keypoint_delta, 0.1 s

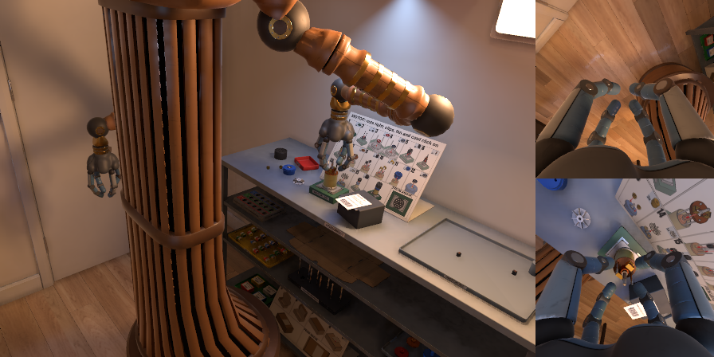R 279 655 1430, 1 100 0, 70 0 -72, 57, tips 0 -38 178, 38 0 177, 0 38 177, -38 0 177. L -628 887 1548, 0 100 0, 63 0 77, 30, tips 0 25 179, 24 0 179, 0 -25 179, -25 0 179. Base. Camera 1589, 2 45 89, 100 -5 0

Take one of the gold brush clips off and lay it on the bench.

R500500500504501495496501504t500501500i498500500m500498500r502500500 L500500500503500503497500496t500500501i500500500m500500500r500500500 B500500500
